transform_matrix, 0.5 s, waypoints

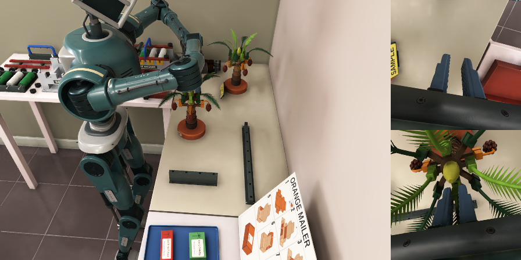R 366 104 1099, 8 1 -100, -1 100 0, 10. L 318 294 1012, 0 8 -100, -100 -1 0, 19. Base. Camera 429 -978 1823, -5 75 -66, 100 7 0
right matrix: -0.997 -0.008 0.082 0.366 -0.007 1.000 0.005 0.104 -0.082 0.005 -0.997 1.099; gripper: 0.010
left matrix: 0.013 -1.000 0.003 0.318 -0.997 -0.012 0.082 0.294 -0.082 -0.004 -0.997 1.012; gripper: 0.019
base: 0.000 0.000 0.000

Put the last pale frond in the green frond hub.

right matrix: -0.997 -0.008 0.082 0.366 -0.007 1.000 0.005 0.105 -0.083 0.005 -0.997 1.086; gripper: 0.000
left matrix: 0.013 -1.000 0.003 0.318 -0.997 -0.012 0.082 0.295 -0.082 -0.004 -0.997 1.012
